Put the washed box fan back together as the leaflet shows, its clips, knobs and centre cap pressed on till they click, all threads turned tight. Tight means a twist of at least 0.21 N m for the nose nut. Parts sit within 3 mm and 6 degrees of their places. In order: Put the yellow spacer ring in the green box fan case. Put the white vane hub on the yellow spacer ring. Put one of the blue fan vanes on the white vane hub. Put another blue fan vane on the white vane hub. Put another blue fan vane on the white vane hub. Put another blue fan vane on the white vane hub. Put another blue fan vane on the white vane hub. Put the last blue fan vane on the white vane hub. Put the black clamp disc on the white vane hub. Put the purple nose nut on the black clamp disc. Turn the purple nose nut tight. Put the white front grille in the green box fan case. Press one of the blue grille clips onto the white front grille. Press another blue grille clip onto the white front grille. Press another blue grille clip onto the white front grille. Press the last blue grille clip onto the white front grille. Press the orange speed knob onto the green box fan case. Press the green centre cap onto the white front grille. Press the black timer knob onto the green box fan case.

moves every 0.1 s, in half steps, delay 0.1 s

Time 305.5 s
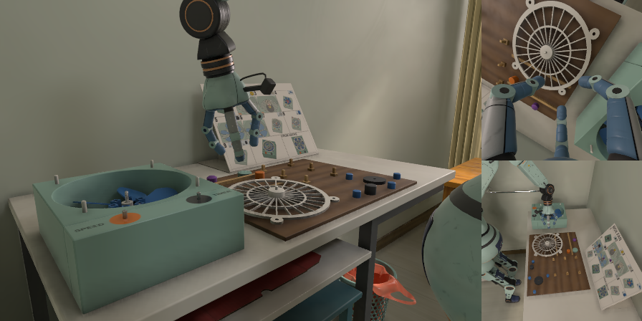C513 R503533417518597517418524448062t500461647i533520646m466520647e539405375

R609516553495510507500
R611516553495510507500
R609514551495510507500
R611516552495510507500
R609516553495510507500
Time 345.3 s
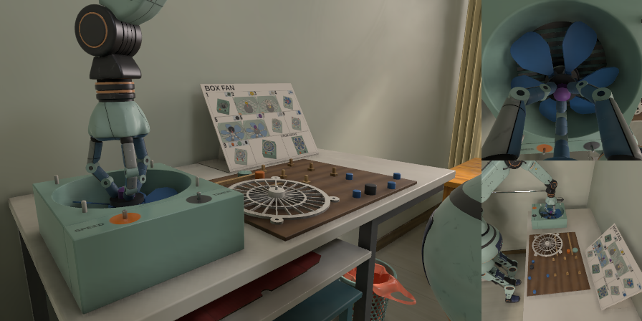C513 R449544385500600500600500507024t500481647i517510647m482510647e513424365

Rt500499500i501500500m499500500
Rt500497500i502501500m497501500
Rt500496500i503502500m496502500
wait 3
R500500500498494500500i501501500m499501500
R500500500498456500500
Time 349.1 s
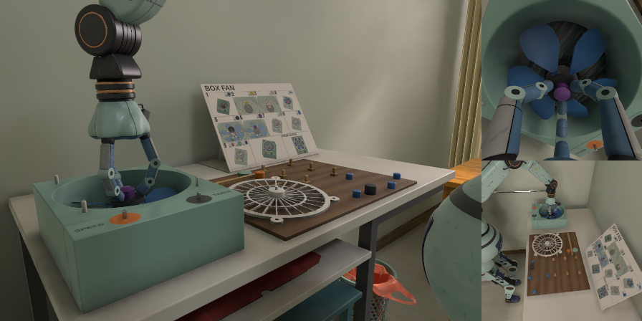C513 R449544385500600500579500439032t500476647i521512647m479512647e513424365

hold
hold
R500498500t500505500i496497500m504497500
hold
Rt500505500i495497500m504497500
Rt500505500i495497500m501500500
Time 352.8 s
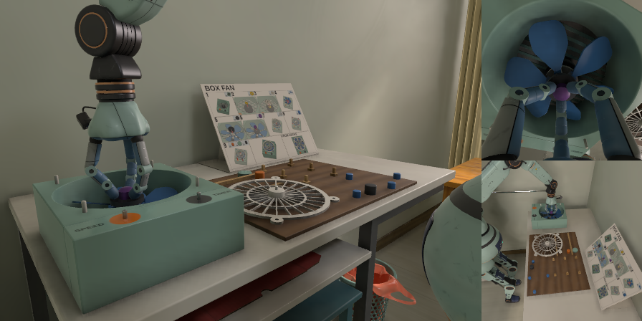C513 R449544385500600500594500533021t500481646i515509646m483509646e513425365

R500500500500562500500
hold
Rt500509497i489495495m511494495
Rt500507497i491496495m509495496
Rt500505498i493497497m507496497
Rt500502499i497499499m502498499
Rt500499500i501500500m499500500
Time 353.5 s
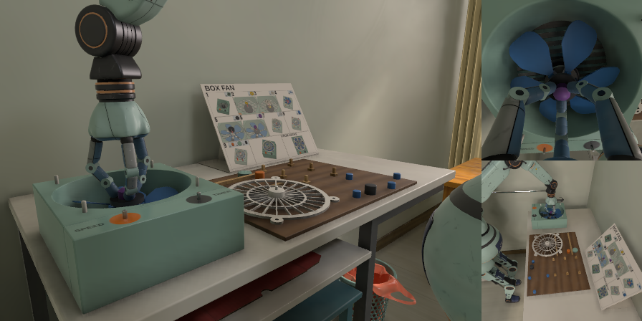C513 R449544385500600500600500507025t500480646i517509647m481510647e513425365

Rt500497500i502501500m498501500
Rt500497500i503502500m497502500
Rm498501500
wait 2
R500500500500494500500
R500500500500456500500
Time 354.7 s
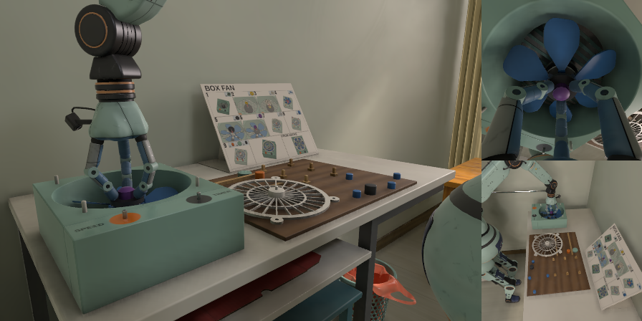C513 R449544385500600500555500583030t500477646i520511647m479511647e513424365

R500502500498394500500i501500500
R500502500500396500500
R500500500500396500500i502501500
R500500500498396500500
R500502500498396500500
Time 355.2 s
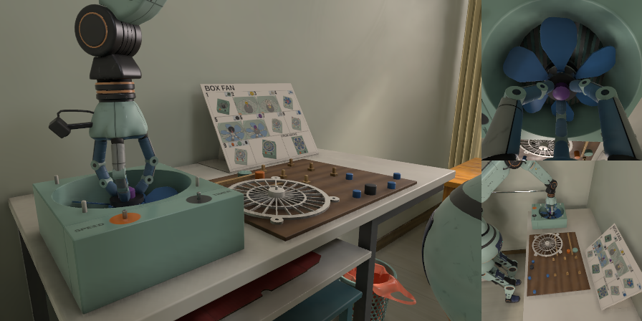C513 R449544385500600500459500591031t500477646i521512646m479511647e513424365

R500502502498396500500
R500500500500396500500
R500502500500394500500
R500502500498394500500i500499500m499501500
R500502500498396500500
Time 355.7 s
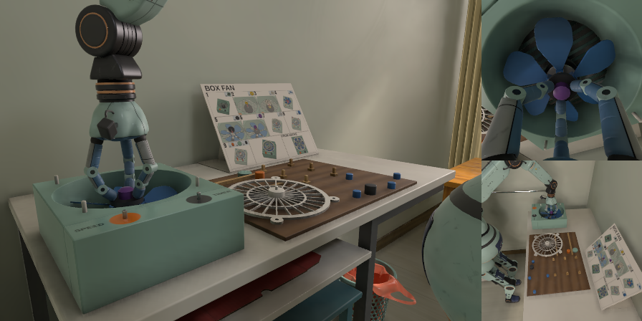C513 R449544385500600500401500516031t500477646i521512646m479510646e513424365

R500502500500394500500m499502500
R500500500500394500500
R498500500500396500500
R498502500500396500500
R500502500500396498500
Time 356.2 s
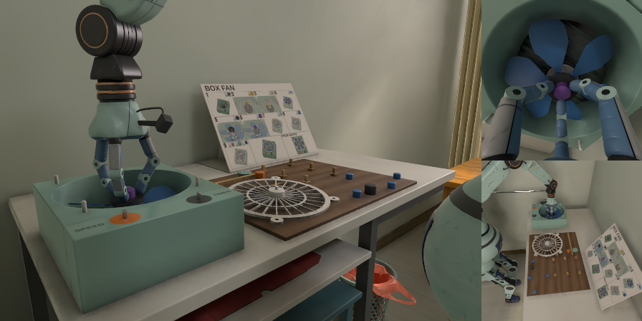C513 R449544385499600500433500426031t500477646i521511646m479512646e513424365

R500502500498394498500
R500502500498396500500
R500502500500404500500
R500502500500440500500m500500501
R500502500500478500500
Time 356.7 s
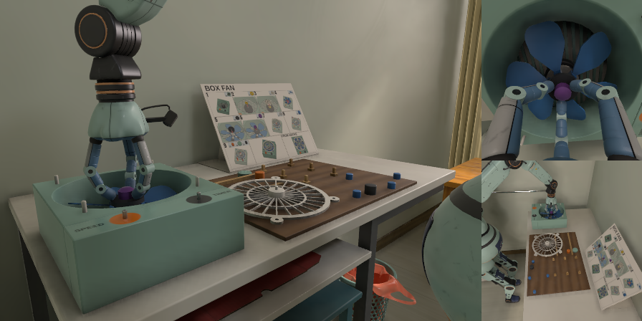C513 R449544385500600500513500401031t500477646i521511646m479511646e512425365

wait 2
R500500500
Rt500504500i496499500m505499500
R500500500m505498500
Rt500504500i496498500m505498500
Rt500504500i501500500m504498500
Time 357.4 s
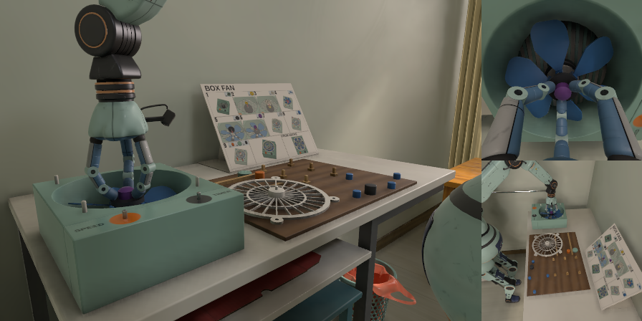C513 R449544385500600500514500401024t500481646i518511647m482510647e513425365

Rt500501500i497499499m503498499
Rt500505497i492496496m508496496
Rt500509495i487493493m512493493
Rt500507497i490494496m510495495
R502500500500508500500i491495496
R502500500500542500500
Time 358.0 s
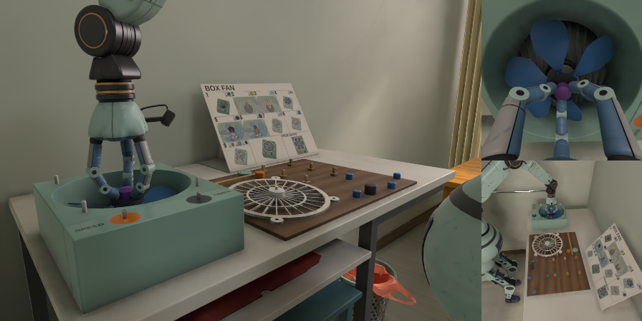C513 R449544385500600500512500401022t500482646i518510646m484509646e513425365

R502500500500578500500m509495496
R500500500500594500500t500507497i489495495m510494495
R500500500500598500500t500508496i488494494m511493494
R500500500502598500500t500510495i486493493m513493493
R500500498502598500500
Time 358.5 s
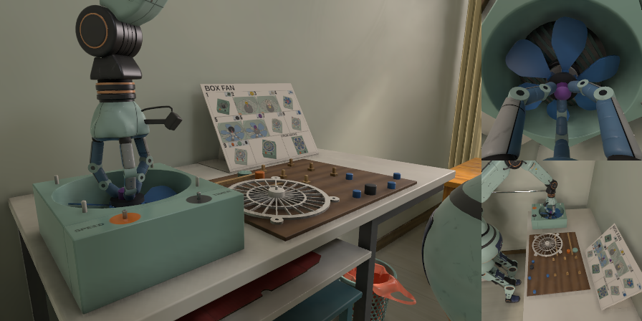C513 R449544385500600500434500425021t500482646i518509646m484509646e513425365

R500500498500598500500t500509496i486494494m512493494
R500500500500598500500
R498500500500598500500
R498500500500598500500
R498500500500598500500
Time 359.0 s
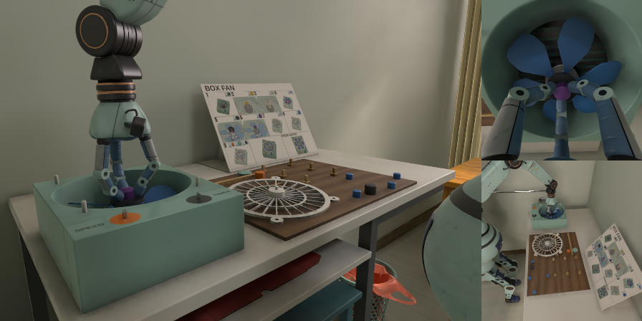C513 R449544385500600500400500508021t500482646i517509646m484509646e513425365

R498500500502598500500
R498500500502598500500
R498500500502598500500
R498500502500598500500
R498500502500598500500
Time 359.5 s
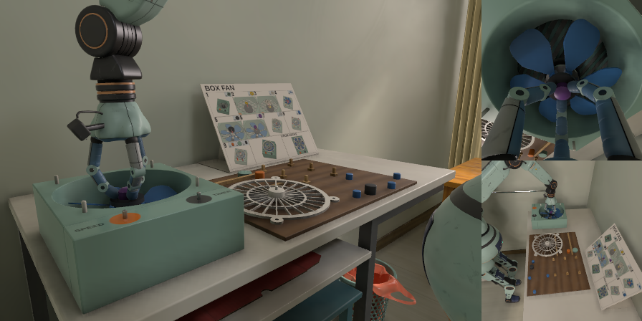C513 R450544385500600500447501585021t500482646i518509646m485509646e513425365

R498500502502598500500
R496500501502598500500
R496500501502598500500i485497494m511492494
R497500504502600500500
R497500504502600500500t500511495i485499494m510489493
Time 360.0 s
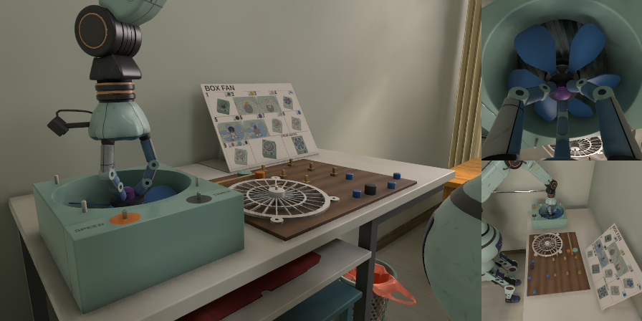C513 R449544385500600500536500593021t500482646i518504645m486512646e512425365

R500500502502592500500i486503495m509486493
R500500500502558500500i485505495m508484493
hold
Ri485506495m507482493
R502500502
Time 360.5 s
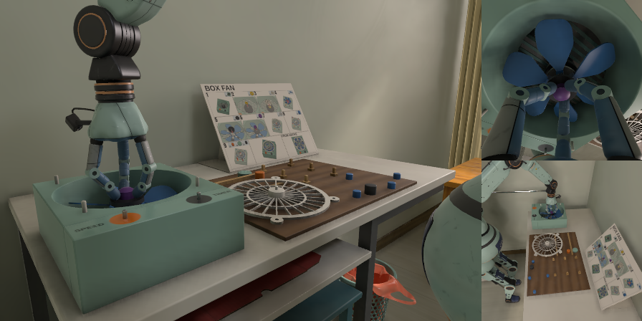C513 R449544385500600500572500569020t500482646i517504645m486513646e512425365

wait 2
Rt500505498i494500498m505493497
Rt500501500i500499500m501500500
Rt500498500i502501500m498501500
Rt500496500i503503500m496501500
hold
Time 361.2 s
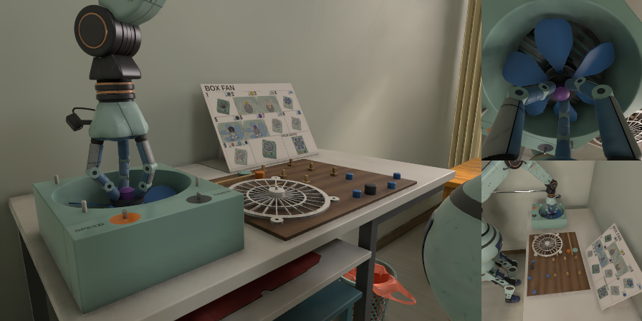C513 R449544385500600500572500569026t500479646i520504645m484514646e513425365

Rm498501500
hold
Rt500499500
hold
R500500498500496500500
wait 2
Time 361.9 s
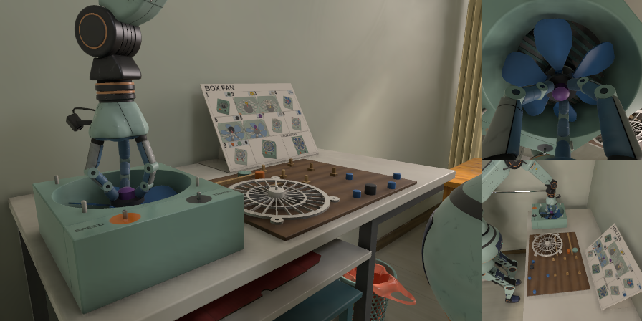C513 R449544385500600500571500570029t500477646i521506645m482515646e513425365

hold
hold
R498498502t500504500i495503501m502495500
hold
R500500500t500504501i495502501m502495501
Rt500499500i495499500m499499500
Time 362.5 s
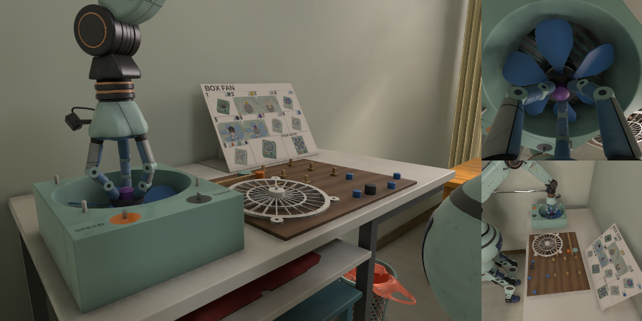C513 R449544385500600500571500570024t500480647i517509647m483512647e513425365

Rt500502499i496498498m503496498
Rt500509496i489494494m512492494
Rt500513494i485491491m516490491
Ri486492492
R500500500500502502500t500511495
R500498500500522502500
R500498500500544500500
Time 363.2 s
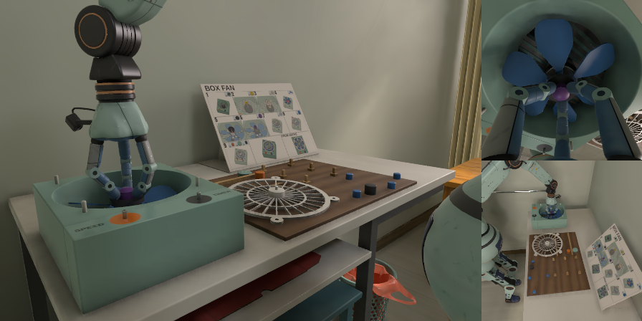C513 R449544385500600500573500568021t500481646i515508646m485511646e513424365

R500498500500552500500
R498498500500554500500t500512495i484493492m512487492
R498498502500556500500t500514494i480494490m512484491
R500498502500552500500t500516493i477494489m512481490
R500498500500532500500t500516492i478496488m513478488
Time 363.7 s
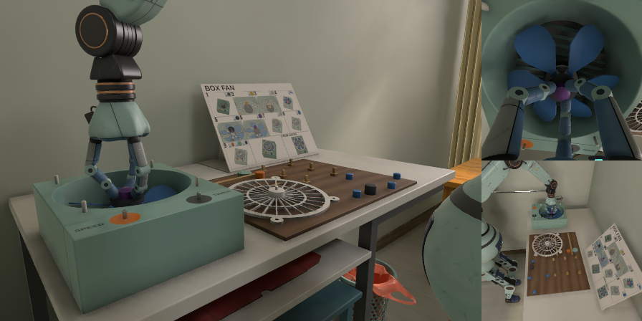C513 R449544385500600500597500526020t500482646i516503645m488516646e513425365

Ri479498489m513476488
Ri479500490m512475488
Rm511474488
Rt500512495i485497493m511481491
Rt500504498i494500498m504494498
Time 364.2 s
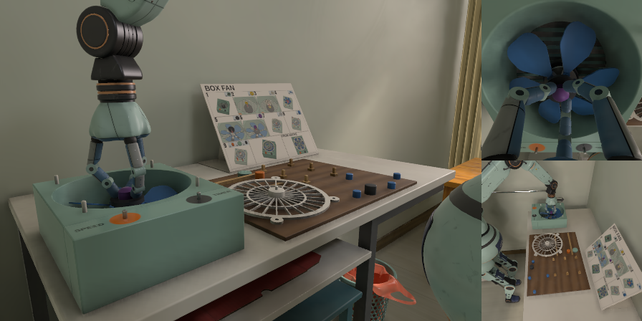C513 R449544385500600500599500517019t500482646i515502645m488516645e513425366

Rt500499500i501500500m499501500
Rt500497500i502502500m497501500
Rt500495500i503503500m496501500
hold
Rt500499500i502501499
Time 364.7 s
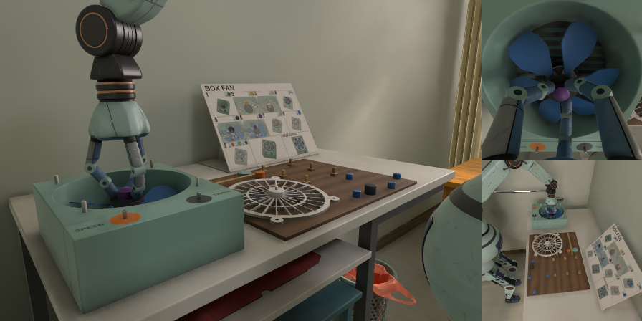C513 R449544385500600500599500517028t500477646i519504646m485518646e513424365

Ri502502500m498499500
Rt500499500i502505500m496497500
Ri501506501m495496500
Rm496496501
Ri501503501
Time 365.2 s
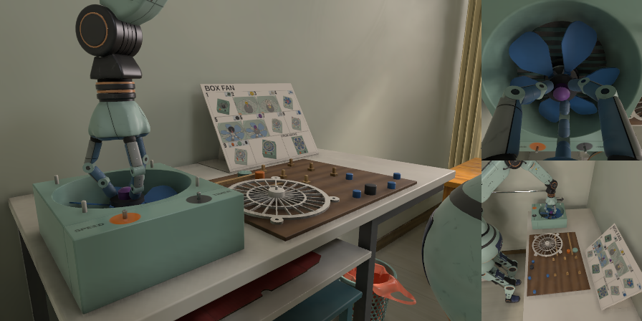C513 R449544385500600500599500517032t500476646i521510646m480515646e513424365

hold
Rm499499500
hold
Ri499500500m501499500
Rt500503499i495498498m506497498
Rt500499501i499500500m501500500
Rt500500501
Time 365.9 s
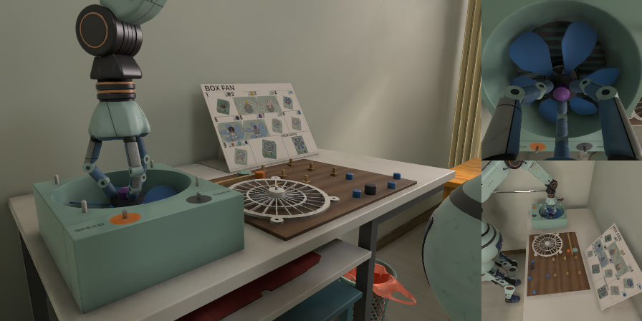C513 R449544385500600500599500517031t500476647i520511646m480512646e513424365

Rt500499501m497501501
Rm498500500
Rm499500500
hold
R500502498
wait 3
Ri496498500m504498500
hold
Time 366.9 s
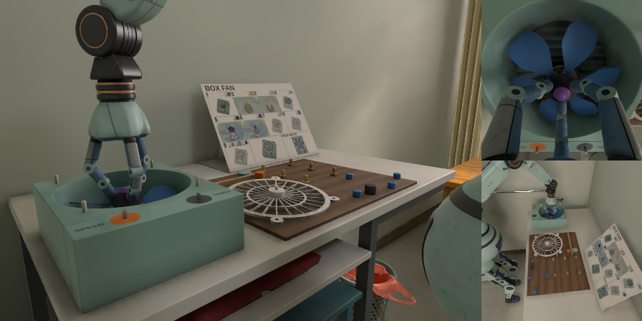C513 R449544385500600500599500517031t500476647i520511646m480512647e513424365

Ri496498500m504498500
R498500500t500501500i496498500m504498500
Rt500502499i499499499m501499499
Rt500509497i490494495m510494495
R500500500500502500500t500515493i482489489m519489489
Rt500517492i476486485m524486485
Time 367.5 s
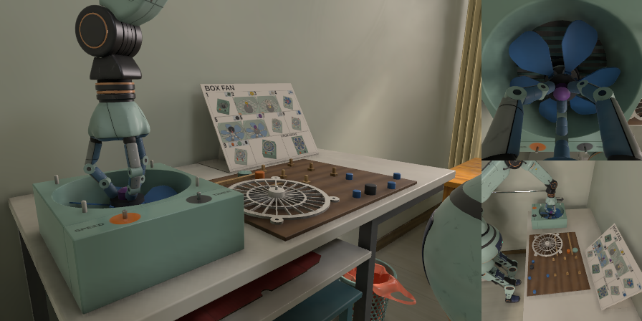C513 R449544385500600500599500517022t500481645i516509646m484509646e513425365

Ri477488486
R498498500
R498498500500486500500
R498498500500460500500
R498498500500444500500
R500498500500438500500
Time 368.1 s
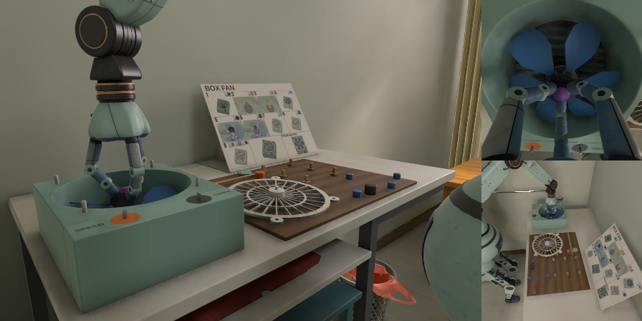C513 R449544385500600500594500535021t500482645i514510645m482507646e512425365

R500498498500438500500i481485487m526491486
R500498498500438500500i483483487m527494485
R500498500500452500500t500509496i490484492m521500491
R500498502500476500500t500510495i489481490m523502490
Rt500512494i487479488m526501488
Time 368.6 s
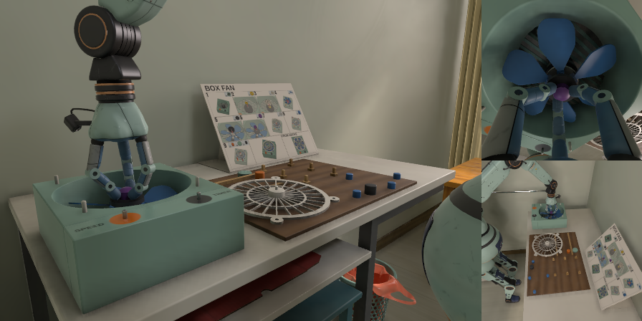C513 R449544385500600500565500576020t500482645i511514645m482502645e512425365

Rt500514493i486477486m529501486
Ri486476486m529502486
Rt500507497i491489494m515499494
Rt500499500i499500500m499500500
Rt500498500i502501500m498501500
Rt500497500i503501500m498502500
hold
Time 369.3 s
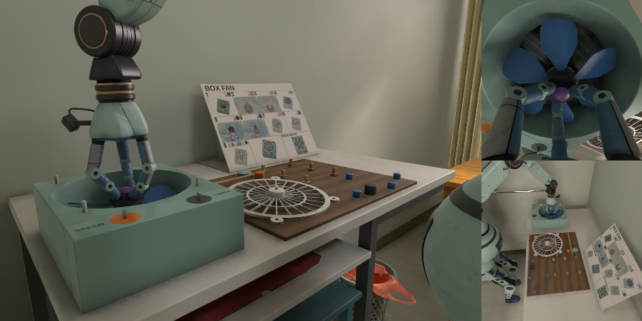C513 R449544385500600500565500576025t500480645i512515646m479502646e513425365

R500500500
Rt500502500m501501500
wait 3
R500500500m501501499
hold
Rt500500499m501501499
hold
Rm502501500
hold
Rm502500500
hold
hold
Rt500500502i501493501m501507501
hold
Rt500501502i499494501
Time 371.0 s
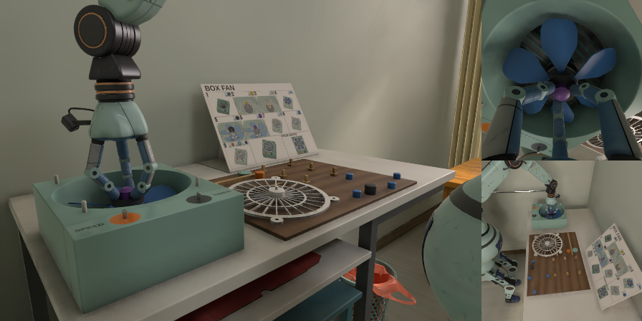C513 R449544385500600500565500576026t500479646i515512646m479508646e513425365

Rt500504501i502499500
Rt500501500i499498499
Rt500505497i492494496m507496497
Rt500510494i484490491m514492493
Rt500514493i480487488m518490491
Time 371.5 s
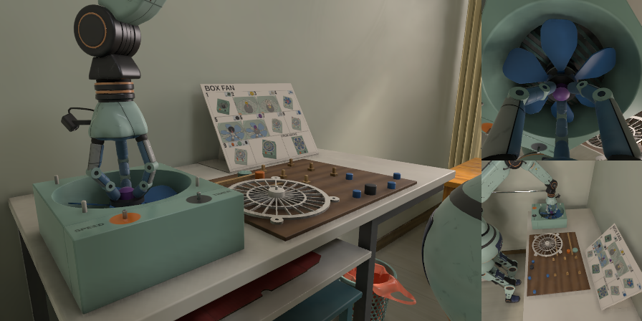C513 R449544385500600500565500576022t500481646i514510646m482510645e512425365

R500498498500478500500t500511495i484490491m514493494
R500498498498438500500t500509496i488491493m510494495
R500498498498410500500i487490493m511495495
R502498498498402500500t500511495i487487491m515496493
R504498499500400500500t500513494i487485491m520498492
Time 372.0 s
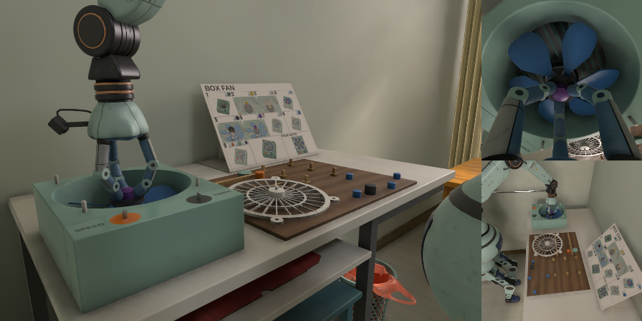C513 R449544385500600500512500599022t500481646i511513646m479505645e512425365

R504498501500400500500i487483490m521500491
R500498502498402500500t500512495i490481491m518504494
R498498502498402500500t500513494i490477490m520507493
R498498502500422500500i490476490
R498498502500462500500m520507493
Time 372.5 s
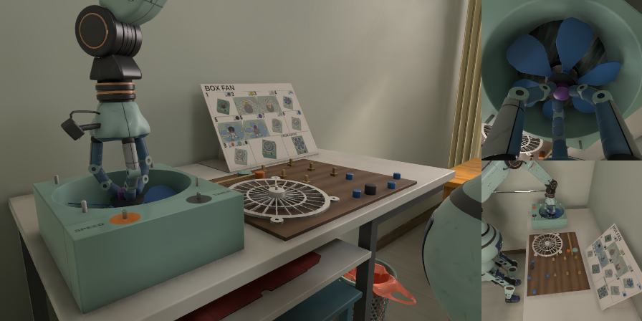C513 R449544385500600500432500573020t500482646i513513646m483504644e513424365

R498498500i488478489m519506493
hold
R496498499500500500500
hold
R496500497
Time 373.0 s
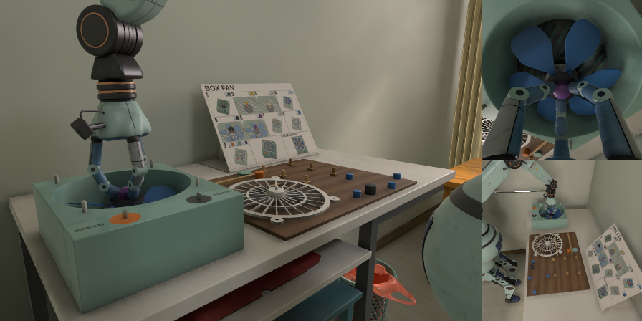C513 R449544385500600500428500570020t500481646i516511647m485508645e513424365

Rt500507497i491491495m507500497
Rt500501500i499500500m500499500
Rt500498500i502501500m498501500
Rt500496500i504501500m497502500
hold
Ri502501500
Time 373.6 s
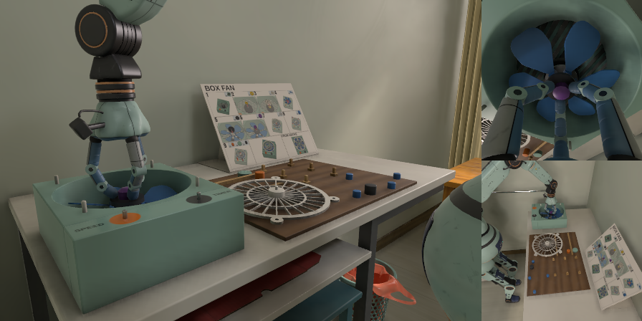C513 R449544385500600500428500570028t500477647i518512647m481509645e513424365

Rm500501500
hold
R500500500500482500500
R500500500500450500500
R500500500500428500500
R500498500500422500500m502500500
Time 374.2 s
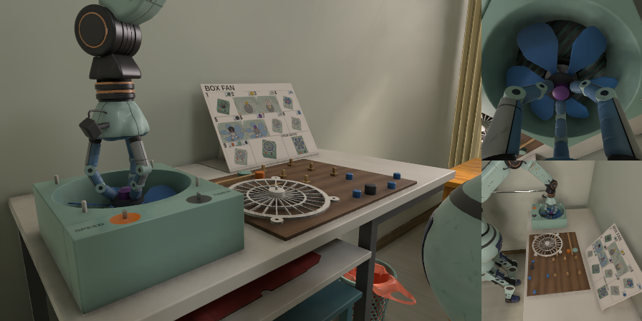C513 R449544385500600500410500543029t500476647i519513647m481509645e513424365

R500498500500440500500
R500500500500472500500i502500500m500501501
R500500500500494500500m498502501
hold
R500500500
R500502500i500499500m499501501
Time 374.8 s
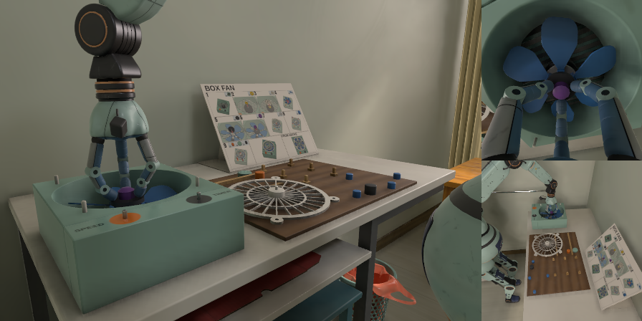C513 R449543385500600500402500517031t500476647i521513647m480511646e513424365

R500504500
R500506500
R500510500
hold
Ri501500500m500501500
R502510500t500499500
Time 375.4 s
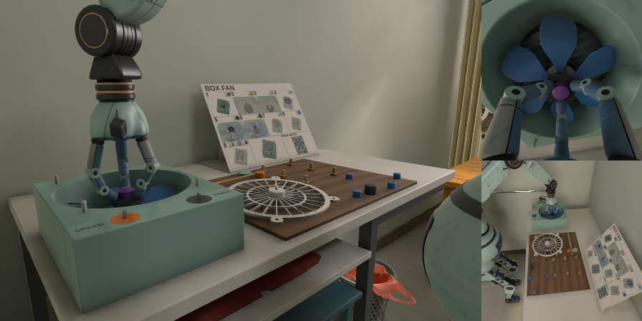C513 R449544385499600500402499518032t500476646i521512646m479512646e513425365

hold
Rm499501500
R500510500498502498500i501500501
R500510500498508498500m499501501
R502510500500514500500i501501501
R502508500500516500500
R502510500500514498500t500499501i500502501
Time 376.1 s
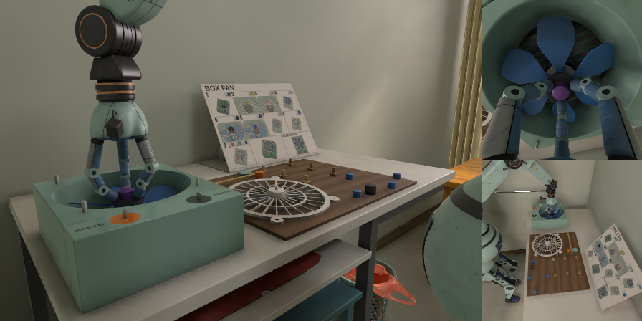C513 R449544385499600500403499526032t500476646i522511646m480513646e513425365

R500510500500514498500
R502510500500516498500
R502510500500516500500i500503501m497499501
R500510500500514500500
R500510500500514500500t500498501
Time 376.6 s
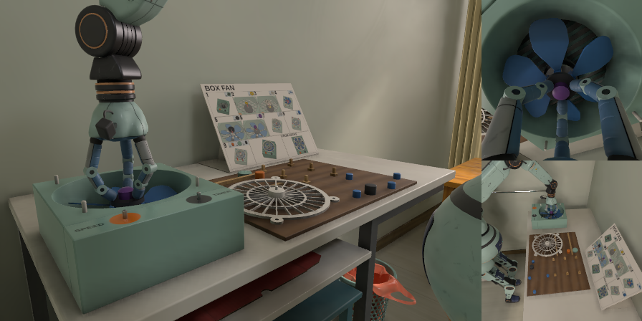C513 R449544385499600500407500538032t500476646i521511646m480512646e512425365

R500510498500516498500
R500510500500516498500i500504502
R500510500500512500500m497499502
hold
Ri500506501m497499501
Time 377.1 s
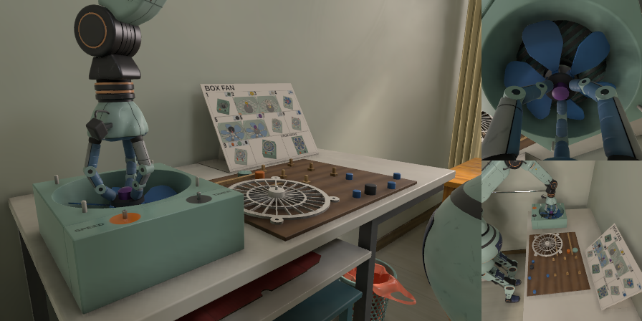C513 R449544385499600500412499547032t500476647i521510647m479512647e512425365

hold
hold
R502510500500508498500t500499500i501504501
R502510500500514500500i502504501
R502510500500514500500i502503501
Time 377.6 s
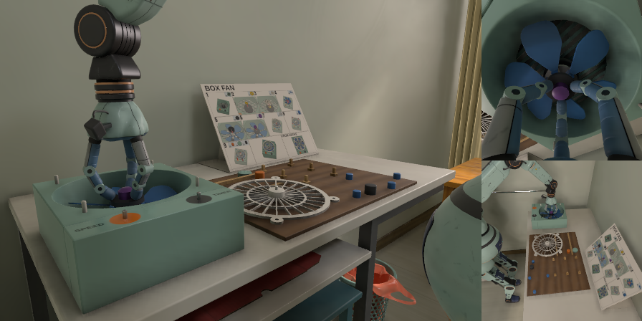C513 R449544385499600500414499552032t500475647i520513647m479512647e513425365

R502510500500514498500
R500510500500514498500
R500510500500516500500
R502510500498516500500
R502510500498514498500
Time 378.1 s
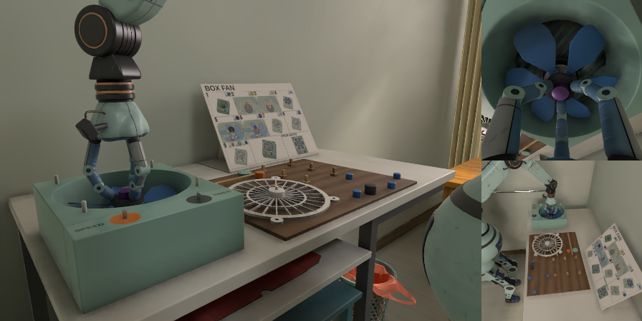C513 R449544385499600500422499563033t500475647i521513647m479512647e513425365

R502510500500514498500
R502510500500516500500i502502502
R502510500500516500500t500501500
R502510500500514498500
hold
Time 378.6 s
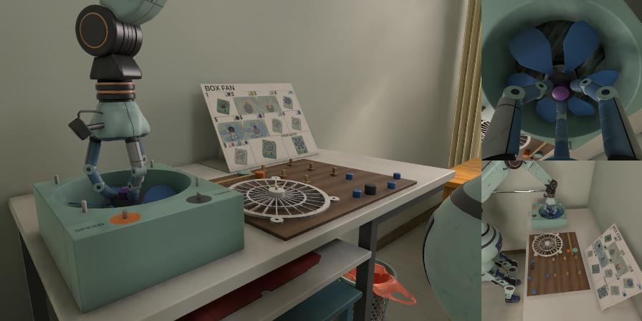C513 R449544385499600500431499572033t500476647i521512647m479512647e513425365

Ri501503501
hold
hold
R502510500498508498500i501504501m498500500
R502510500500514498500
R502510500500514500500
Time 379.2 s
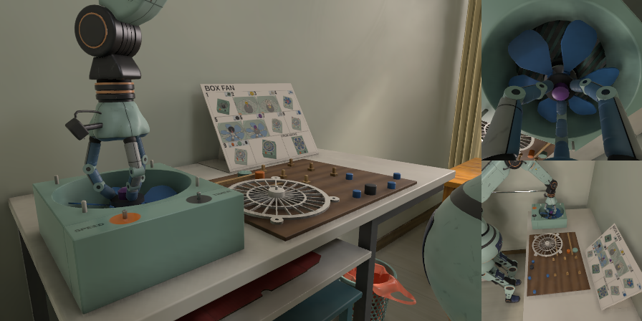C513 R449544385500600500435500576033t500476647i521512646m478512646e512425365

R500510500500514500500t500499500
R500510500500516498500
R500510500500516498500m499500501
R502510500500514498500
R502510500498514498500i502505502
